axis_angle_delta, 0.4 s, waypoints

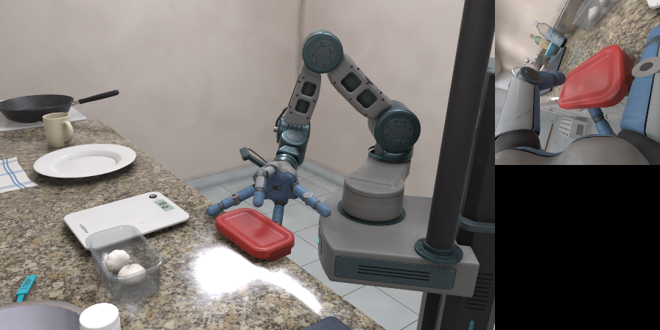R 287 193 34, 11 96 -24, -20 -21 -96, 60, tips 0 -39 158, 124 0 138, 0 39 158, -124 0 138. Camera 161 985 452, 18 -92 -36, -98 -20 0

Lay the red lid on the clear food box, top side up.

position: 0.3 0.3 0.0; rotation: -0.22 -0.45 -0.87 0.2; gripper: 2.8; thumb: 0.0 1.9 0.0; index: 0.0 0.0 0.1; middle: 0.0 -1.7 0.0; ring: -0.1 0.0 0.0
